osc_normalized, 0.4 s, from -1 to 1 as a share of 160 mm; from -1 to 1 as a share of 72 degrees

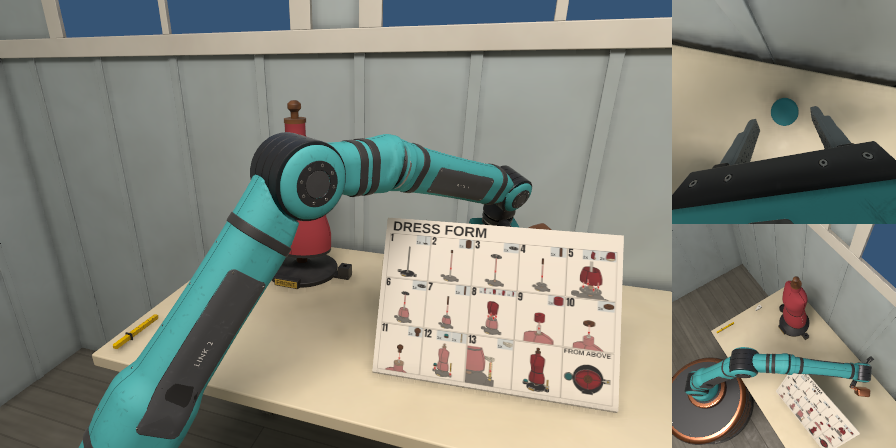R 568 -805 70, 34 0 -94, -2 -100 0, 72. Base. Camera -418 -327 582, 92 -9 -37, -10 -99 -2

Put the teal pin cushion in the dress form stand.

[0.057, 0.005, -0.161, 0.000, 0.000, 0.000, -0.31, 0.000, 0.000, 0.000]
